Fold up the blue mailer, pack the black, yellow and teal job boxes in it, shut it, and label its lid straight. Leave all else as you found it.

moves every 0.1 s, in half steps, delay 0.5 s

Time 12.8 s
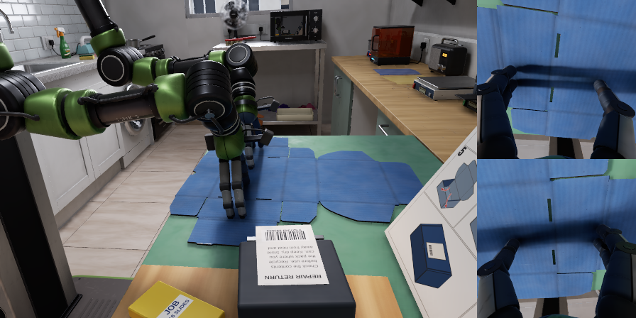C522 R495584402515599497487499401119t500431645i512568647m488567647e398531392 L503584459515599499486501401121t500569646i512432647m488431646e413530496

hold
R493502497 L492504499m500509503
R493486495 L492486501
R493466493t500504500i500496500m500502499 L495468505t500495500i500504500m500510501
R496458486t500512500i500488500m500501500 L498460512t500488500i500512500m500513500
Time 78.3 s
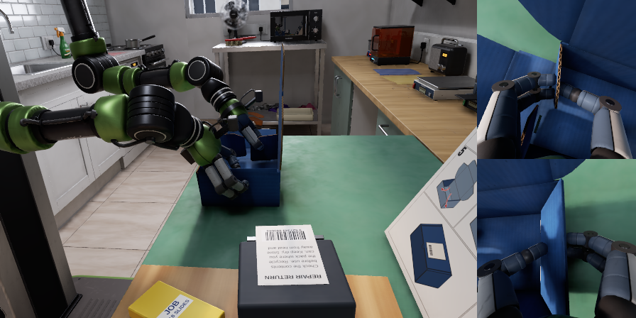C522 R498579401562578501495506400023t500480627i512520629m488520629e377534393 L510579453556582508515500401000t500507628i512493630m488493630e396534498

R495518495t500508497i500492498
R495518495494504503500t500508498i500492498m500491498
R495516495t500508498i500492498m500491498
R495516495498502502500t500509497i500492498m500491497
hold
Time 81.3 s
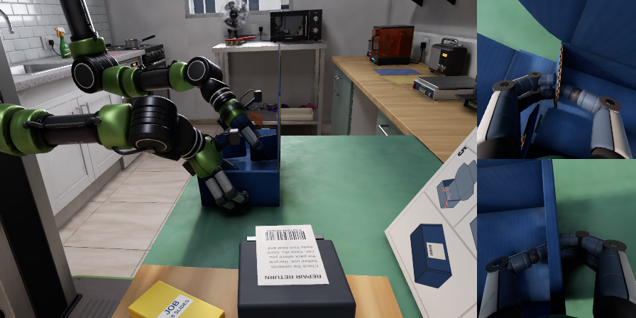C522 R498585399560579493490500401004t500490624i512511628m488511628e377534393 L510579453557582508515500401000t500508629i512493630m488493629e397534498

L413406497t500511500i500489500m500489500
L403410501m500488500
L403418502m500492500
L430442505m500497500
Rt500508496i500492496 L458468502
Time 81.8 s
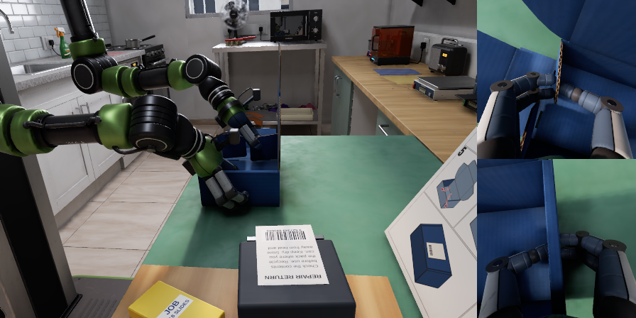C522 R498585399560579494490500401004t500490624i512511629m488511628e376535393 L507575452556583508515500401003t500511629i512491630m488490630e392534499

hold
hold
L498498500
hold
L501500504t500505500i500495500m500496500
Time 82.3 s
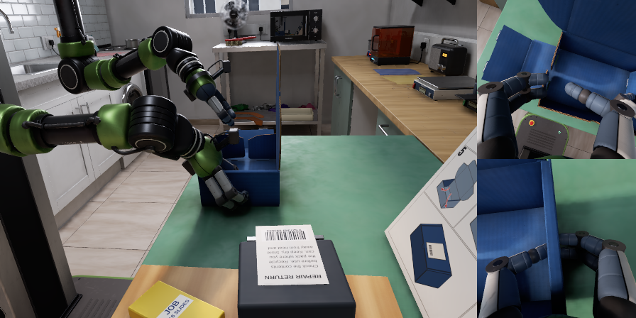C522 R498585399561579494490500400004t500490625i512511629m488511629e376535393 L491560452556582508515499401024t500521629i512480630m488479630e382535504

L505504521493508509500t500510500i500490500m500491500
L513506543484516517500
L519508560477524524500
Ri500493496m500492496 L522508567476526526500
L522510567476528526500
L522510567476528526500
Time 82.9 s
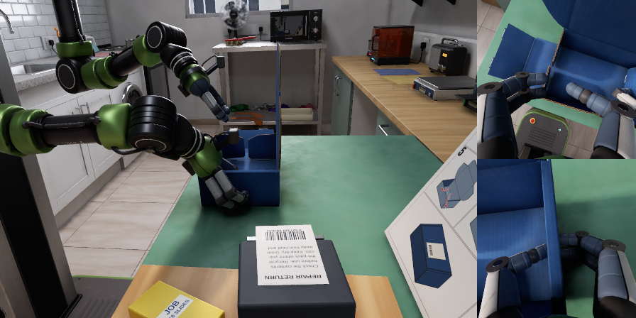C522 R498585399561579494490500400004t500490625i512511629m488511629e376535393 L489559453555583507514499401032t500525629i512476631m488476630e381535504

L520512568474528526500
L523514569476528526500
L527524583482522525500
L531534598487518522500
L535548610493512519500
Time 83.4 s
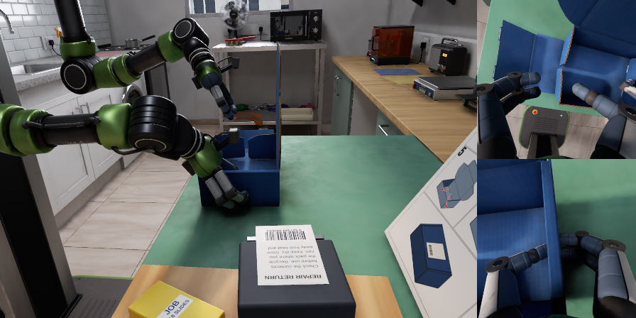C522 R498585399561579494490500400004t500490625i512511629m488511629e376535393 L493561465540591486499485401044t500531629i512470631m488471630e388535502

L535556610494508517500
L526566579498506516500
L514572540502502516500
L505578509505500517500
L500576490506500515500
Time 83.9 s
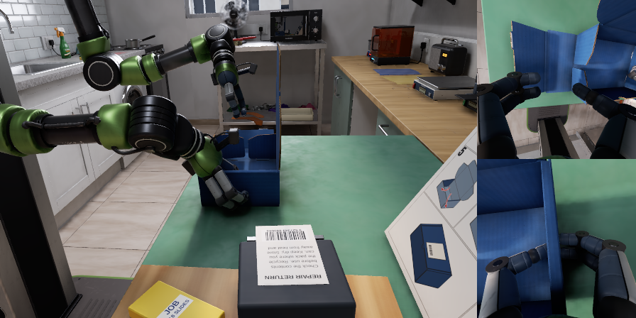C522 R498585399561579494490500400004t500490625i512511629m488511629e376535393 L497565479523593470488472405044t500531629i512470631m488470630e400533504

L497558468
L494534450503500506500
L495500452500500502500
L495472464498500500500
L498446472494500501500
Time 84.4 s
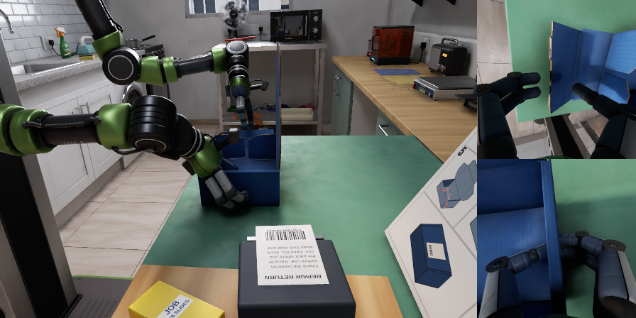C522 R498585399561579494490500400004t500490625i512511629m488511629e376535393 L501580490510594469489470405044t500531629i512470631m488470630e413530508

L497430470494500501500
L496424462492500501500
L495424456
L494428446492502499500t500497499i500502499m500502500
L493432440490502500500t500495498i500504499m500503499
